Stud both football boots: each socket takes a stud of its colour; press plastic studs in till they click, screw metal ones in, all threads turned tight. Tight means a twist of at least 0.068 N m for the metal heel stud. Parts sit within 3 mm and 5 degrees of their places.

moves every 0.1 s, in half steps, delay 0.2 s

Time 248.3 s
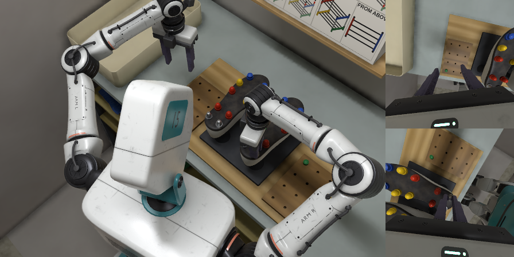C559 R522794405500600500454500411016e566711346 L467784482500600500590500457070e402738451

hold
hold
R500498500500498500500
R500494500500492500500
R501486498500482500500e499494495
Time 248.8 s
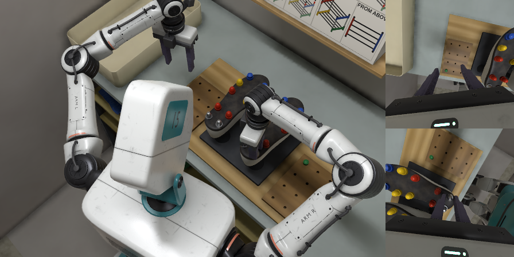C559 R522793405500600500453500411025e566711346 L467784482500600500590500457070e402738451

R504474498500472500500
R509464496500466500540
R525464489500464500540
R545472482500464500540
R562484474500464500540
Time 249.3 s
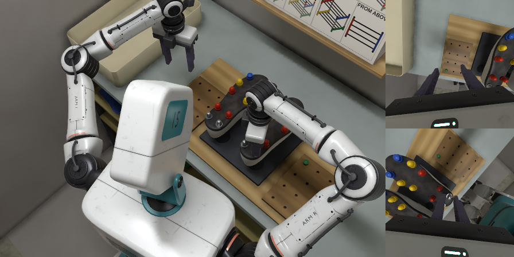C559 R525786404500600500478500403025e568711343 L466784482500600500590500457070e402738451

R574494469498464499540
R577500466498462499526e536526447
R575502467500462500500
R568500470500464500500
R560500477499464497500
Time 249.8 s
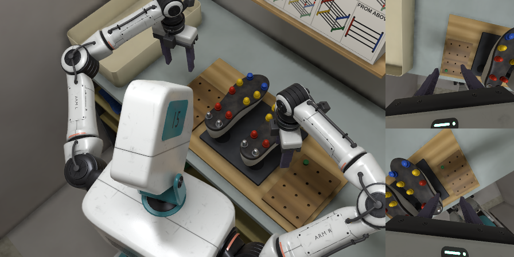C559 R544784396499600500512500401065e578718328 L467784482500600500590500457070e402738451

R548500482499462497500
R540500484498464499500
R529500487500470500500
R521500492500478500500
R512500495498488499500
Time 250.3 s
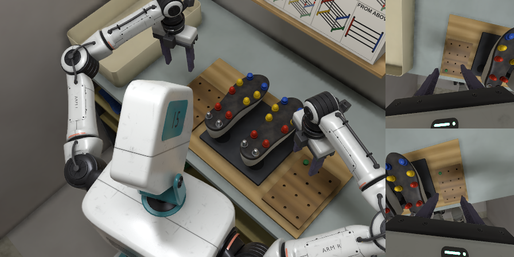C559 R556784391499600500544500410070e583724320 L467784482500600500590500457070e402738451

R506500497
hold
R500500500501500498500
hold
hold
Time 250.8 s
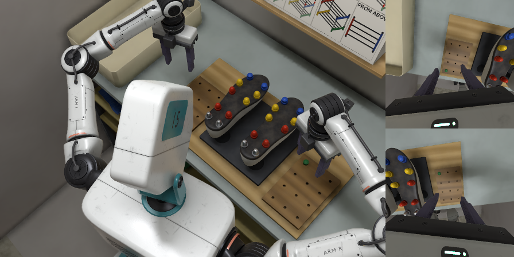C559 R558784390500600500549500413070e583725320 L467784482500600500590500457070e402738451

hold
hold
hold
hold
hold
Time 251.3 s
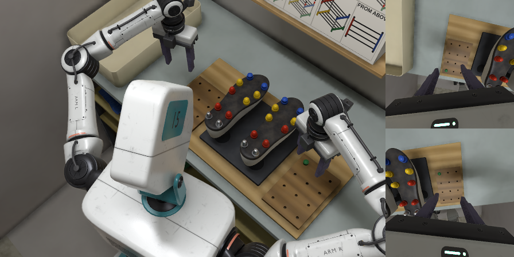C559 R558784390501600500549500413070e583725320 L467784482500600500590500457070e402738451

hold
hold
hold
hold
hold
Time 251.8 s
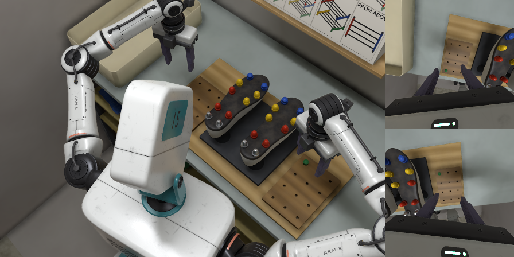C559 R558784390501600500549500413070e583725320 L467784482500600500590500457070e402738451

done
